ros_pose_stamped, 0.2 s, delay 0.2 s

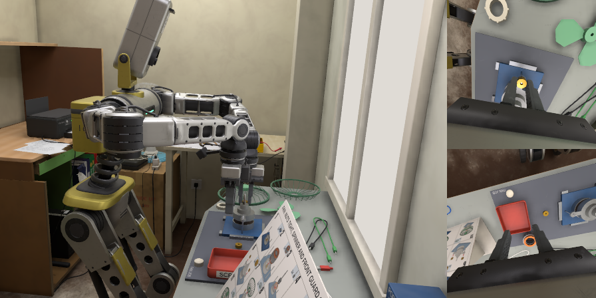R 427 -264 177, 0 0 -100, -5 100 0, 45. L 443 14 87, 0 0 -100, 100 7 0, 19. Base. Camera 544 -1234 579, -14 96 -25, 99 16 4
right_pose: {position: {x: 0.4272, y: -0.2637, z: 0.1772}, orientation: {x: -0.026, y: 1.000, z: -0.002, w: 0.000}}
right_gripper: {position: 0.0448}
left_pose: {position: {x: 0.4432, y: 0.0140, z: 0.0871}, orientation: {x: 0.683, y: 0.731, z: -0.001, w: 0.000}}
left_gripper: {position: 0.0188}
base: {forward: 0.0000, left: 0.0000, turn_left: 0.000}

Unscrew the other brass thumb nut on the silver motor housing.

right_pose: {position: {x: 0.4273, y: -0.2639, z: 0.1771}, orientation: {x: -0.026, y: 1.000, z: -0.002, w: 0.000}}
left_pose: {position: {x: 0.4430, y: 0.0140, z: 0.0870}, orientation: {x: 0.738, y: 0.675, z: -0.001, w: 0.000}}
left_gripper: {position: 0.0338}
